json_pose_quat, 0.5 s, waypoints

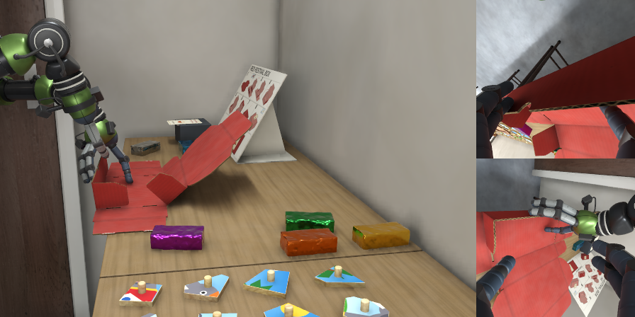R 415 -93 178, 18 74 -65, -27 67 69, 100, tips 0 -62 144, 12 55 147, -12 55 147. L 428 9 38, 16 -52 -84, 68 67 -29, 111, tips 0 65 145, 12 -62 146, -12 -63 147. Base. Camera 526 -1176 394, 18 95 -26, 98 -19 0
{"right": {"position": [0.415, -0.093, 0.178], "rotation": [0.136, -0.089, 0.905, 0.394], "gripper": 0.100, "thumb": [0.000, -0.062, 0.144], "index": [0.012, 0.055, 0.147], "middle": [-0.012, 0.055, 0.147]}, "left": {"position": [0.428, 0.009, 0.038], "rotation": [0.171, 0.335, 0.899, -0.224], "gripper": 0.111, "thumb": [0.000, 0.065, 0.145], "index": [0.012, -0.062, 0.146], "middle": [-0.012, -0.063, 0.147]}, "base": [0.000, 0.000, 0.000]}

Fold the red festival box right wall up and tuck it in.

{"right": {"position": [0.396, -0.164, 0.171], "rotation": [0.353, -0.152, 0.918, 0.100], "gripper": 0.096, "thumb": [0.000, -0.057, 0.146], "index": [0.012, 0.055, 0.146], "middle": [-0.012, 0.055, 0.146]}, "left": {"position": [0.422, 0.008, 0.027], "rotation": [0.152, 0.322, 0.902, -0.244], "gripper": 0.095, "thumb": [0.000, 0.054, 0.148], "index": [0.012, -0.062, 0.147], "middle": [-0.012, -0.054, 0.148]}}
